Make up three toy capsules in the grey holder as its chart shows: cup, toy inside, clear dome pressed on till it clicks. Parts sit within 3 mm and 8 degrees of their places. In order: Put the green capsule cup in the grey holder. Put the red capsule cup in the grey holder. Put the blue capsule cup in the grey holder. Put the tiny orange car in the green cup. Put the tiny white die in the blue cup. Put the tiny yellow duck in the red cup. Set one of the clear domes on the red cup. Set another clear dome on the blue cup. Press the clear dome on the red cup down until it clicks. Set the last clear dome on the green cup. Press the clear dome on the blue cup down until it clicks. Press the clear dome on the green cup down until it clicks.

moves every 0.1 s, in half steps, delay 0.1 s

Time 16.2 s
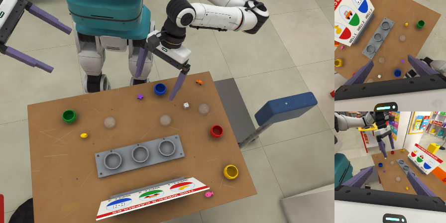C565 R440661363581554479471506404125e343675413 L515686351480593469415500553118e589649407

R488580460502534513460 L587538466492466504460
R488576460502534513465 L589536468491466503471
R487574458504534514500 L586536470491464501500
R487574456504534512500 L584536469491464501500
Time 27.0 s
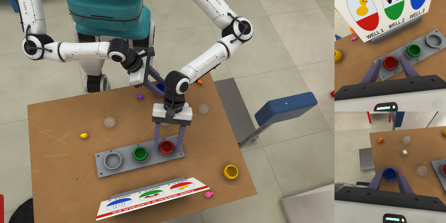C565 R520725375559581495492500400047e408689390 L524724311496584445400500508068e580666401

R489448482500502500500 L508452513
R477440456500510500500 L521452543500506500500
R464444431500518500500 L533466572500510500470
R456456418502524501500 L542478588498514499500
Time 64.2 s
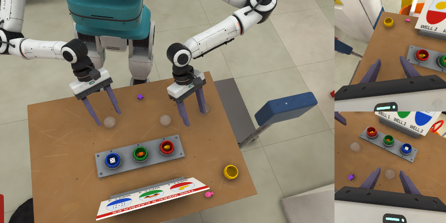C565 R471718337534581452419500442071e381689394 L551714340531585457419500442071e593639411

L521506526498536499500
L521506526498538499500
L520508528500538500500
L522508528500536500500
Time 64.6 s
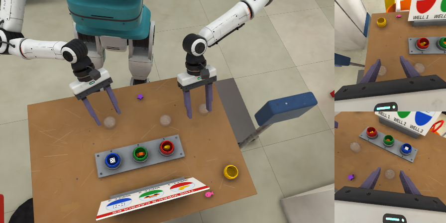C565 R471718337534581452419500442071e381689394 L556715346517584449405500467071e598639431

L521510530498538499500
L521510532498538499500
L522512535500536500500e494496580
L520512530500532500500e492498567
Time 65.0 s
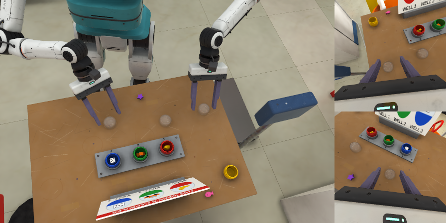C565 R471719337534581452419500442071e381689394 L561718354500584446400500499071e599637451

L511508516500520500500e496498537
L504502506e499498510
Le500500500
hold
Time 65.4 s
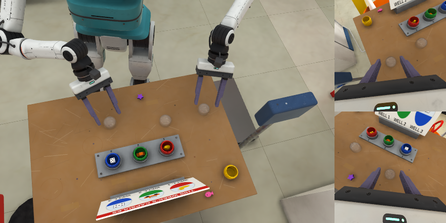C565 R471718337534581452419500442071e381689394 L562718356496584446400500508071e598637456

L500504500
L499516496
L499530491
L499534489
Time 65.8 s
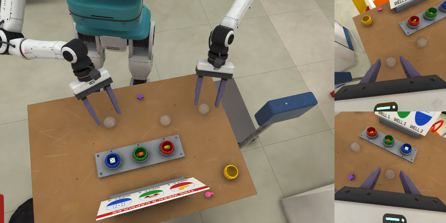C565 R471718337534581452419500442071e381689394 L562721356496584446400500507071e598637453

L499530489
L499522496
L500516500
hold
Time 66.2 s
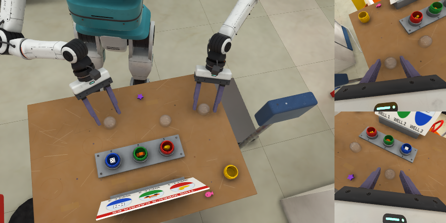C565 R471718337534581452419500442071e381689394 L562727354496584446400500507071e599638449

hold
hold
L500500500498500499475
hold
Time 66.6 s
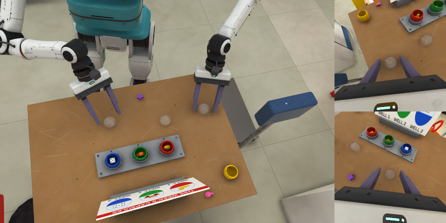C565 R471718337534581452419500442071e381689394 L562727354496584446400500507071e599638449

hold
hold
hold
hold
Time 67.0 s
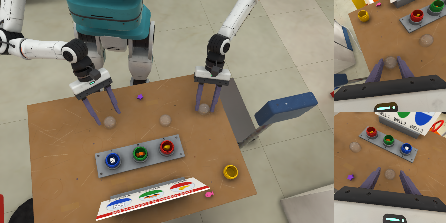C565 R471718337534581452419500442071e381689394 L562728354496584445400500507049e599638449

hold
hold
L496474494
L489448488
L474438470
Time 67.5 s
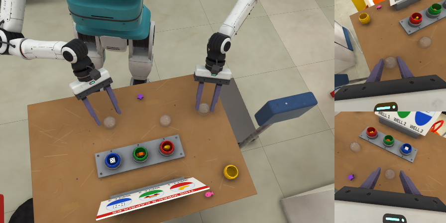C565 R471718337534581452419500442071e381689394 L561722353496584445400500507049e599638450

L457440452
L446450435
L437464428
L434478425
